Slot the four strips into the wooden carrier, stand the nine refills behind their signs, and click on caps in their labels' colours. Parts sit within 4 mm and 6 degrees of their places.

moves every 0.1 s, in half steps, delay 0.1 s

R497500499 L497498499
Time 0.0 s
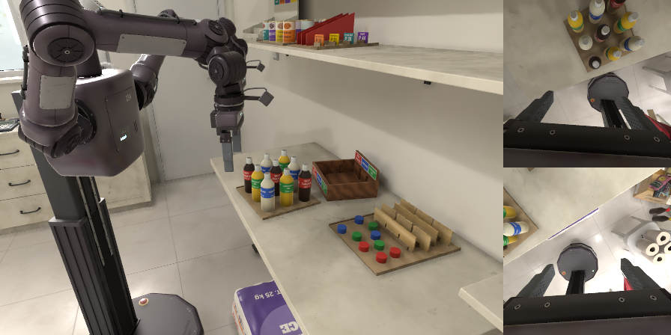C524 R486577431500600500488500401110e420499393 L487576547500600500488500401110e421500586

hold
R497500504502498499500
R497502508504494500500
R498506514505492502500
R499510521507490501500
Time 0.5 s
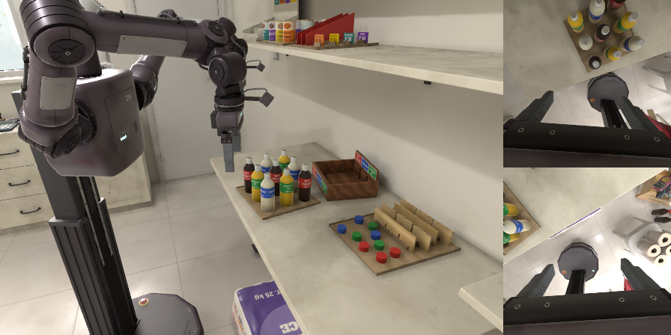C524 R486578433500600502491502400110e420500393 L487576547500600500488500401110e421500585

R498512529512486501500
R499514536514482502500
R499516540516480501500e523526492
R497516546518476500500e523530487
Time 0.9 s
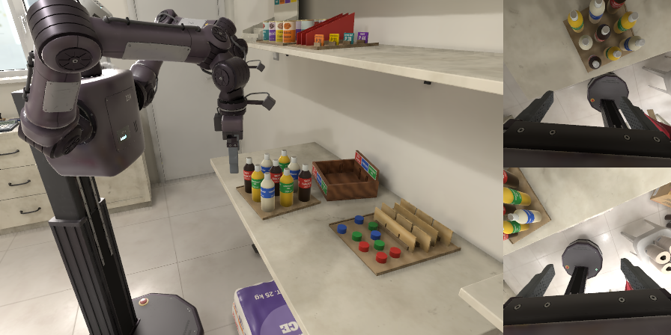C524 R487581440497599511502511401110e423502392 L487576547500600500488500401110e421500585

R495514551522474500500e523530487
R493512556525472501500e523534487
R495512560528472498500
R494508563531470496500
